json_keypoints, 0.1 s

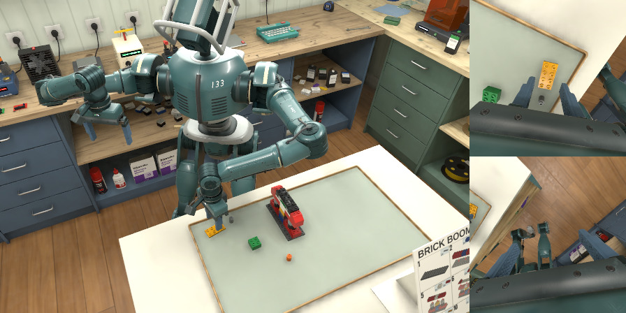R 345 -234 286, 0 0 -100, 0 -100 0, 110. L 435 103 60, 0 0 -100, -72 -70 0, 46. Base. Camera 1065 306 958, -71 -15 -68, -18 98 -2
{"right": {"points": [344.7, -233.8, 406.0, 344.8, -168.8, 286.0, 344.8, -298.8, 286.0]}, "left": {"points": [435.2, 103.3, 179.9, 411.3, 80.2, 59.9, 459.0, 126.5, 59.9]}, "base": [0.0, 0.0, 0.000]}

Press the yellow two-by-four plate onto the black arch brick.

{"right": {"points": [344.7, -233.9, 405.9, 344.8, -168.8, 285.9, 344.8, -298.8, 285.9]}, "left": {"points": [435.1, 103.5, 176.1, 411.4, 80.3, 56.1, 459.0, 126.7, 56.1]}}
